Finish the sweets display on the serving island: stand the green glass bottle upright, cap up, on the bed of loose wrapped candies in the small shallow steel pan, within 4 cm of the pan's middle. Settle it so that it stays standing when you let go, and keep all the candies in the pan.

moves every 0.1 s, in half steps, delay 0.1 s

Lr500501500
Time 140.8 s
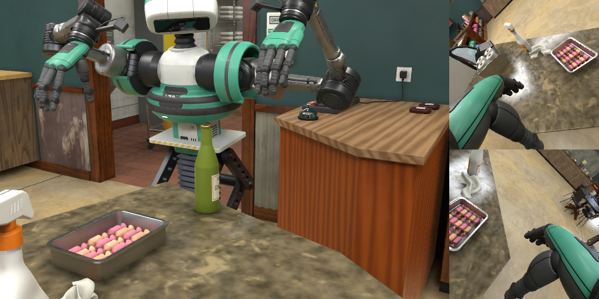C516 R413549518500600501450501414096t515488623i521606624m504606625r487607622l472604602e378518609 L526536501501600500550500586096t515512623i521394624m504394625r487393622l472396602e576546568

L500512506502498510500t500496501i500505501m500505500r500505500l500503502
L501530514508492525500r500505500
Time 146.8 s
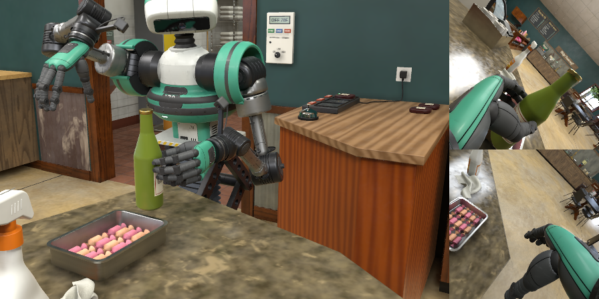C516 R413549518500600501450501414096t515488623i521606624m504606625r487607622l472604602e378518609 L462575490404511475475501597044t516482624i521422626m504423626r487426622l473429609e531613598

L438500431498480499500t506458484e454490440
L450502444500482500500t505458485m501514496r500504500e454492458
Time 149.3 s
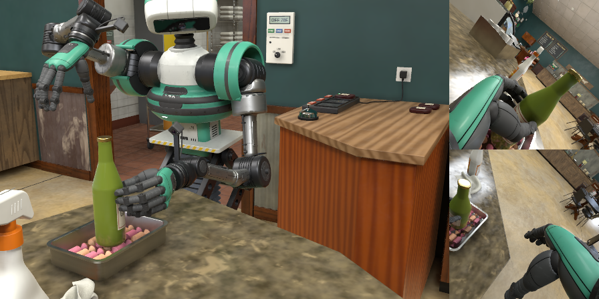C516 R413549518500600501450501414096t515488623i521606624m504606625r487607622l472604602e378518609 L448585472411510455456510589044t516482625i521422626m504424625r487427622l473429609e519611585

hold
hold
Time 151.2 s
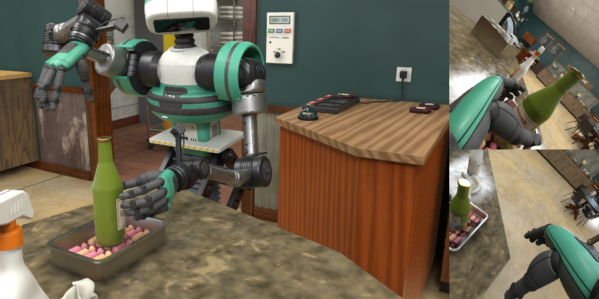C516 R413549518500600501450501414096t515488623i521606624m504606625r487607622l472604602e378518609 L450586473411511455456510589094t515507624i522398625m504399625r487399622l473401605e523612587

L568478537
L578468541
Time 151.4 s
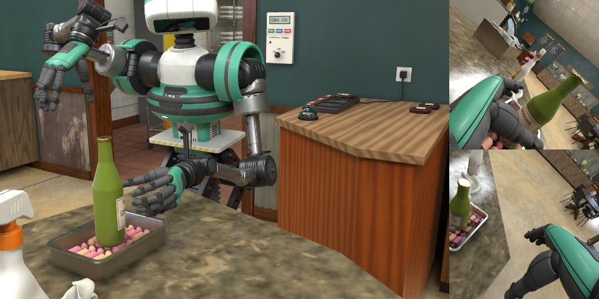C516 R413549518500600501450501414096t515488623i521606624m504606625r487607622l472604602e378518609 L456584477411511455456510589096t515512623i521395624m504394626r487394621l472399604e529612591

L575464538500500500500i500499500
L562466532
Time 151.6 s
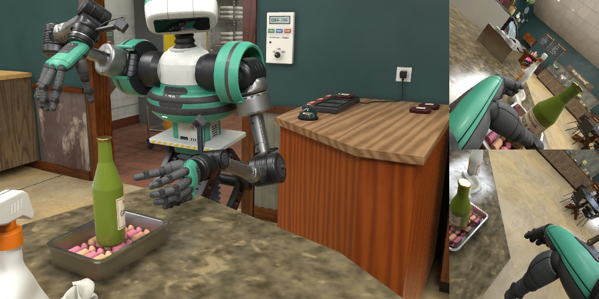C516 R413549518500600501450501414096t515488623i521606624m504606625r487607622l472604602e378518609 L463581480411511455456510589096t515512623i521395624m504394626r487394621l472399604e534611593

L540476521e548484512
L518488510
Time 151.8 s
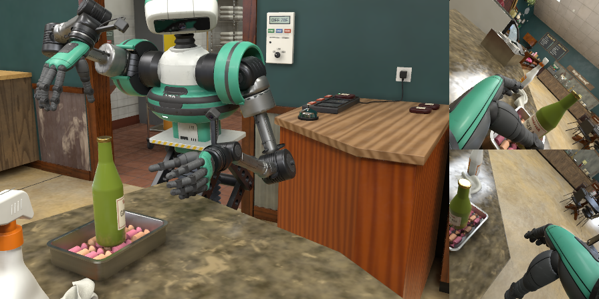C516 R413549518500600501450501414096t515488623i521606624m504606625r487607622l472604602e378518609 L470578484412511455456510589096t515512623i521395624m504394625r487394621l472399604e540610595

L504496501
hold
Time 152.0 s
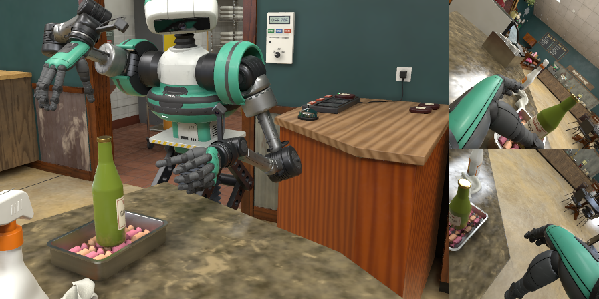C516 R413548518500600501450501414096t515488623i521606624m504606625r487607622l472604602e378518609 L472576485412511455456510589096t515512623i521395625m504394625r487394621l472399604e543608596

hold
hold
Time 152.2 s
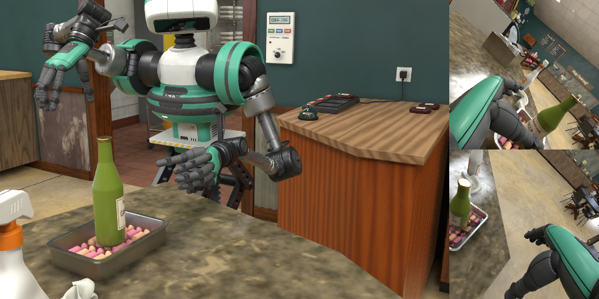C516 R413549518500600501450501414096t515488623i521606624m504606625r487607622l472604602e377518609 L472576485411511455456510589096t515512623i521395625m504394625r487394621l472399604e544608596

hold
L500502500
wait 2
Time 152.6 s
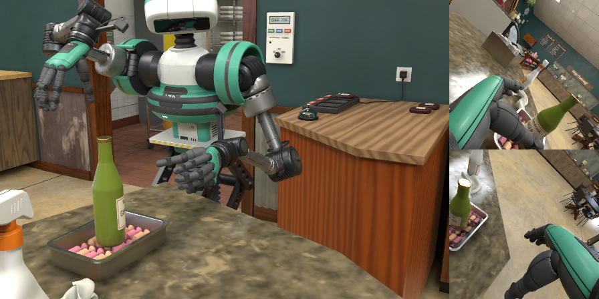C516 R413549518500600501450501414096t515488623i521606624m504606625r487607622l472604602e378518609 L472577485411511455456510589096t515512623i521395625m504394625r487394621l472399604e544608596

hold
hold
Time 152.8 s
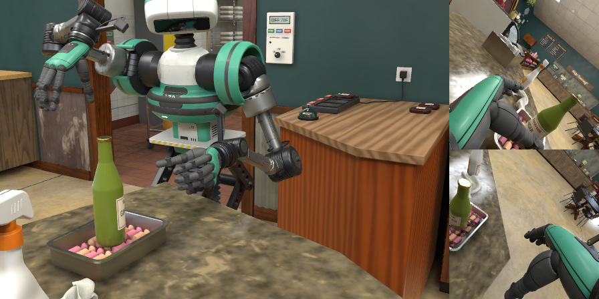C516 R413549518500600501450501414096t515488623i521606624m504606625r487607622l472604602e378518609 L472577485411511455456510589096t515512623i521395625m504394625r487394621l472399604e543608596

hold
hold
